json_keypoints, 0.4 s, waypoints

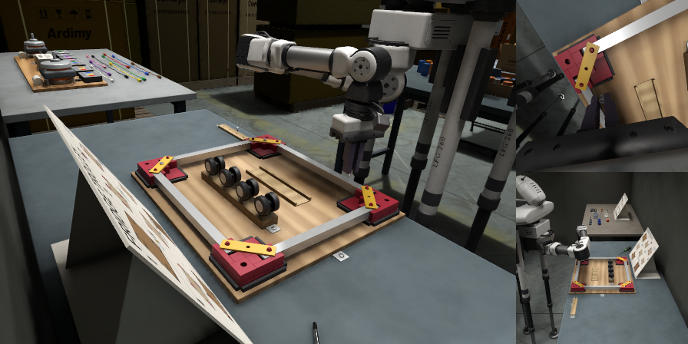R 452 198 87, 0 0 -100, 100 5 0, 10. Base. Camera 917 778 420, -34 -83 -45, -93 36 5
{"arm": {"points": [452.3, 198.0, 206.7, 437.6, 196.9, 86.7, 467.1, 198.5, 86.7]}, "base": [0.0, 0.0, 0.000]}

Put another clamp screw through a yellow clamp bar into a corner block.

{"arm": {"points": [430.2, 247.0, 199.1, 419.8, 243.9, 79.2, 439.4, 249.2, 79.1]}}
